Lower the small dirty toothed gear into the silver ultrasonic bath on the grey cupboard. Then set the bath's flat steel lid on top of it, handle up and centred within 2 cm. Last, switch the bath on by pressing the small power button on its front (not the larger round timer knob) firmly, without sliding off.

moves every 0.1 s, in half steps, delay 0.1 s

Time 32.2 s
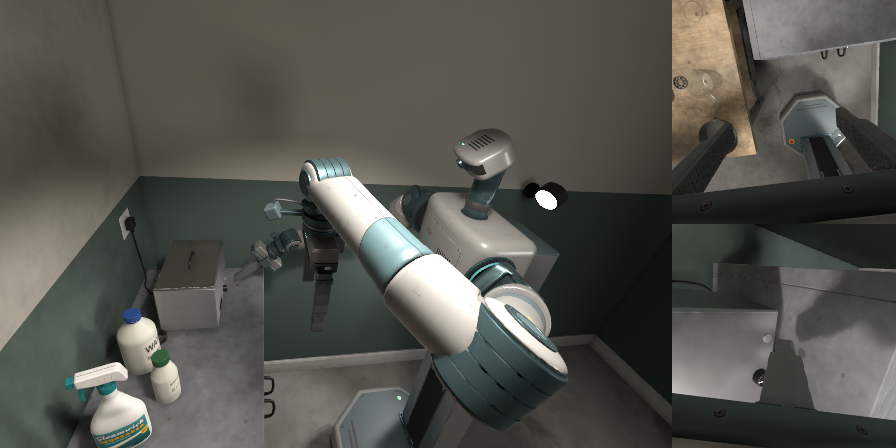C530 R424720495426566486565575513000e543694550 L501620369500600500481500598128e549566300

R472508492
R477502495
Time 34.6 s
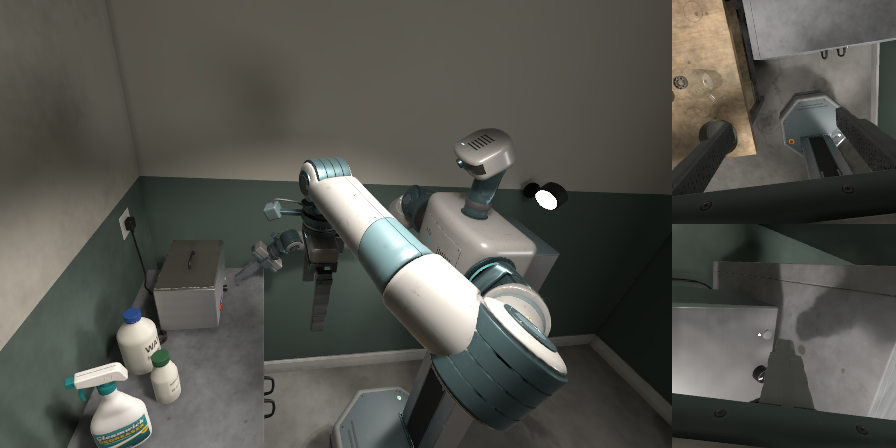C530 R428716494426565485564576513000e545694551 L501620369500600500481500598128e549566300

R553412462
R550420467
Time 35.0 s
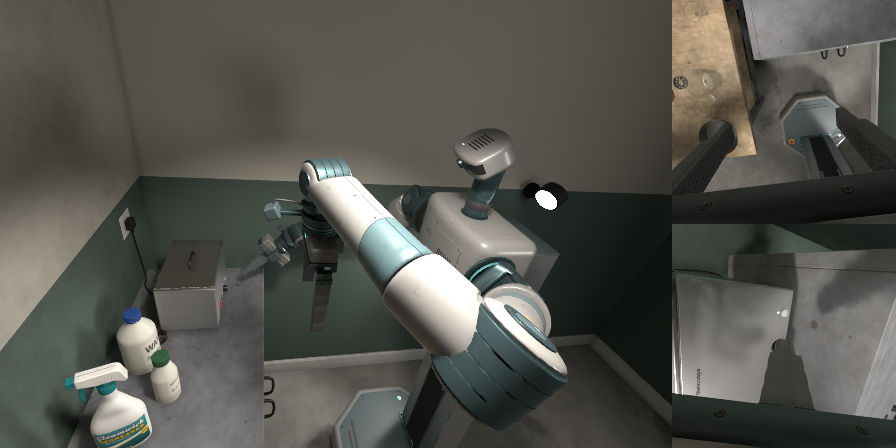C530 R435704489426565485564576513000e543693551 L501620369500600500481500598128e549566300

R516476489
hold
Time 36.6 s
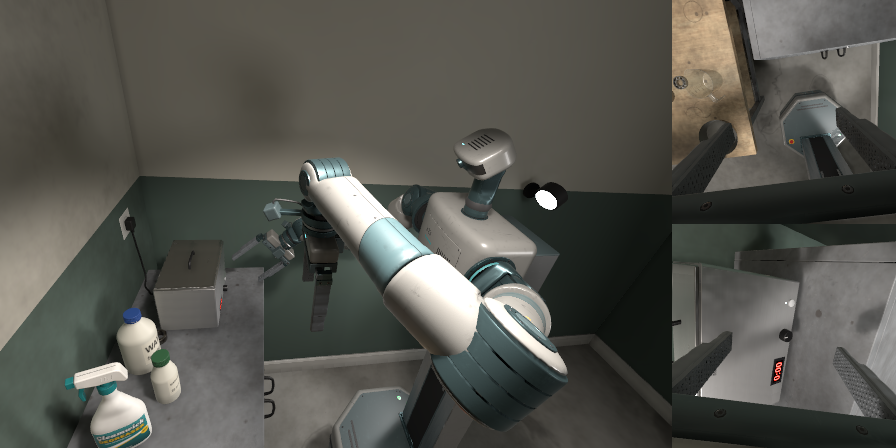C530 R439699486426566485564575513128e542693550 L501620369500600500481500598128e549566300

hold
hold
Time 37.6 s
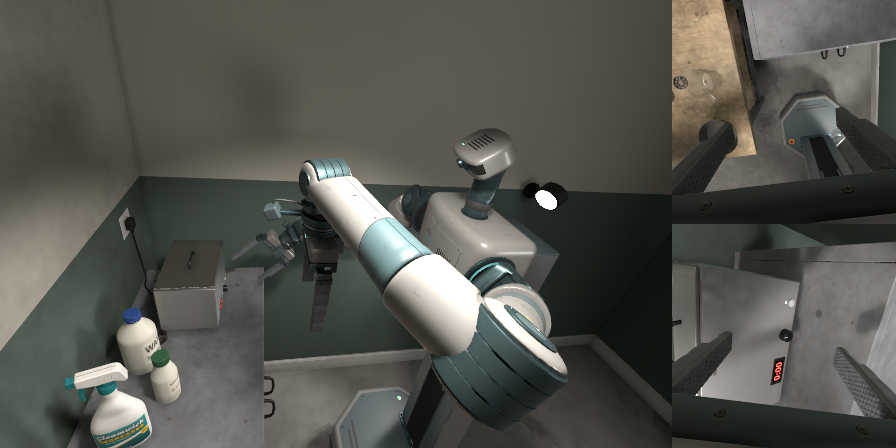C530 R439699486426566485564575513128e542693550 L501620369500600500481500598128e549566300

hold
hold
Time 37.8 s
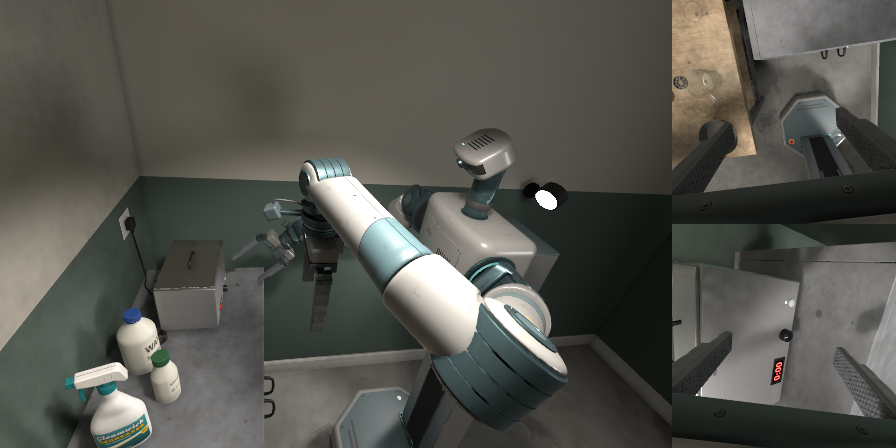C530 R439699486426566485564575513128e542693550 L501620369500600500481500598128e549566300

hold
hold
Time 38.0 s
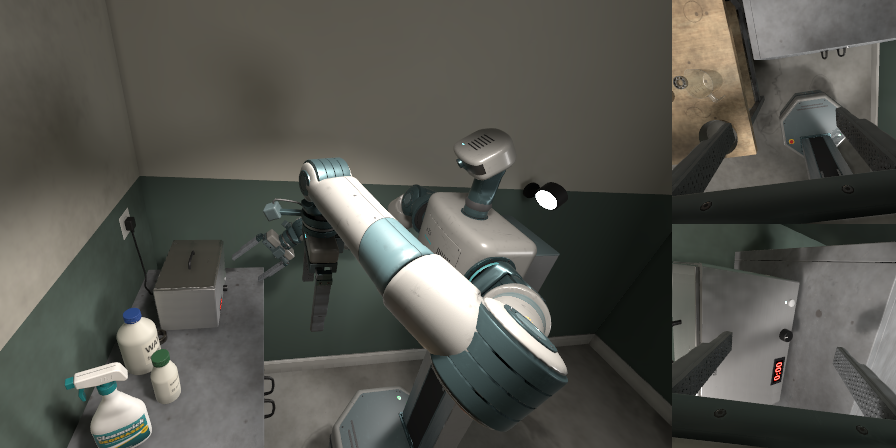C530 R439699486426566485564575513128e542693550 L501620369500600500481500598128e549566300

done
